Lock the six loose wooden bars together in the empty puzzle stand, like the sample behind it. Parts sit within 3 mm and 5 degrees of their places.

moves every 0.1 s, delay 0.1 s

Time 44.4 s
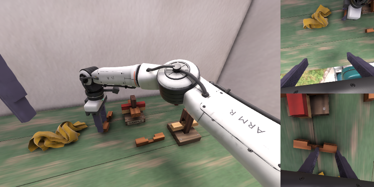C529 R448597334496600500504500400053e518524301 L426536278500600500597500525128e384492220

R514463496
R522455493500499500500
R528452490500498500500
R532451488500498499500
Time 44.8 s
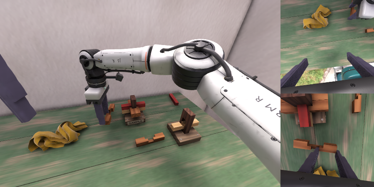C529 R457579331496600500505501400053e529512301 L426536278500600500597500525128e384492220

R535453488499498499500e533469493
R539459486499498499500
R544466485499498499500
R549473483499497500500
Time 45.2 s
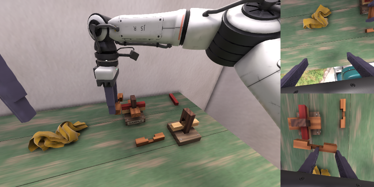C529 R474561325496600501508501400053e546499298 L426536278500600500597500525128e384492220

R553481482499497500500
R553491482499497499500
R552501482499497499500
R550515483499498499500
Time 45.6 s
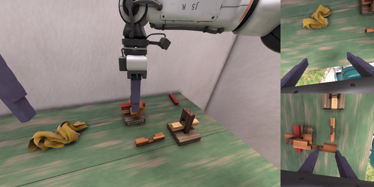C529 R496556317496600500513501401053e570496295 L426536278500600500597500525128e384492220

R548527485499498499500
R545533487499498499500
R543534491500498499500
R541530497
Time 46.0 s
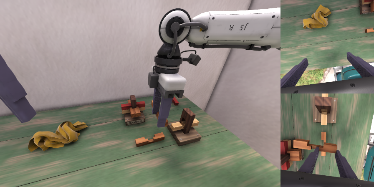C529 R516569311496600500516501401053e591504292 L426536278500600500597500525128e384492220

R540525503
R538521507
R534518508e526517488
R526513506
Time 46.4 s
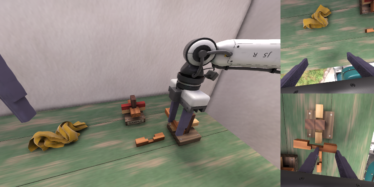C529 R533579313496600499516500401053e605514287 L426536278500600500597500525128e384492220

R516508504
R508504502
hold
hold
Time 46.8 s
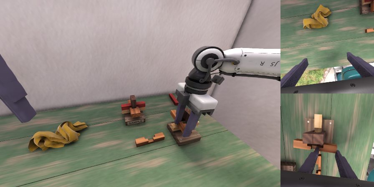C529 R537581314497600500516500401053e608516285 L426536278500600500597500525128e384492220

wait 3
R502499501
R504500502500499500500
R505500502
R505500501
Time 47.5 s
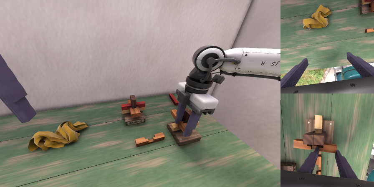C529 R538581315497600500517500401053e609517285 L426536278500600500597500525128e384492220

R504500499
R503500498
R503500499500499500500
R505500500499497500500
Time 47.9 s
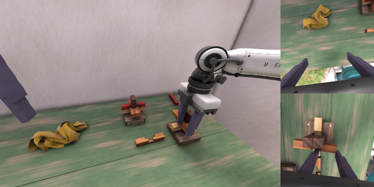C529 R540581315497600500517500401053e611518284 L426536278500600500597500525128e384492220

R506500500499496500500
R505500500500496500500
R505501501501496500500
R503503501
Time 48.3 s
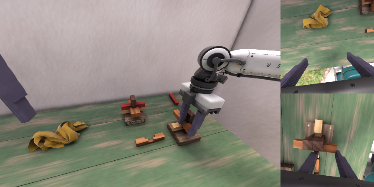C529 R542581315497600499523500403053e612519283 L426536278500600500597500525128e384492220

R501505500500499500500
R500505500
R500505500
R501506500
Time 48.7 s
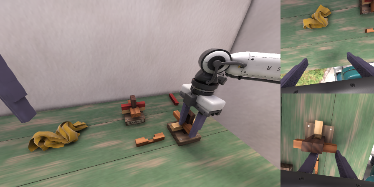C529 R543583315497600499525500403053e613520283 L426536278500600500597500525128e384492220

R501505500
R501503500
R500501500
hold
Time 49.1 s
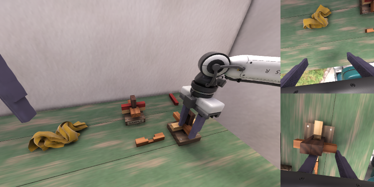C529 R543585315497600499524500403053e613521283 L426536278500600500597500525128e384492220

hold
R500500500500500500511
hold
hold
hold
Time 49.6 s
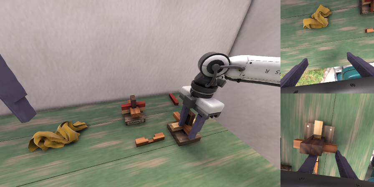C529 R543585315497600499524500403064e613521283 L426536278500600500597500525128e384492220

R500499500
R500493500500498500500
R501486500500495500500
R501476500500491500500
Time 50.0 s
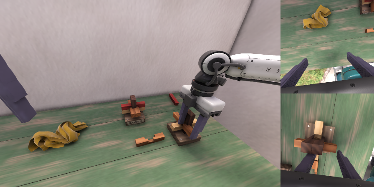C529 R543581315497600499530500404064e613520282 L426536278500600500597500525128e384492220

R499469501500486499500
R493473500500479499500e489485504
R487484499501471498503e487486507
R480498499502463498500e483490512
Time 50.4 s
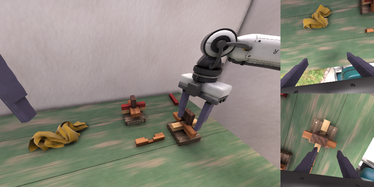C529 R541571315499600499556500417064e609515284 L426536278500600500597500525128e384492220

R473509499501456499500e480494517
R470514499502453499500
R469516499503452499500
R469516499503453500500
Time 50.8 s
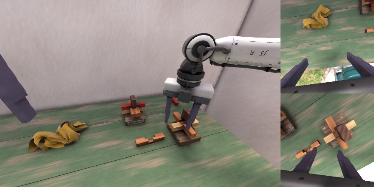C529 R528577314501600502596499473067e599513292 L426536278500600500597500525128e384492220

R471516499502457501500
R478518499501467501500e486504511
R485518500501477500500
R493514501501488500500
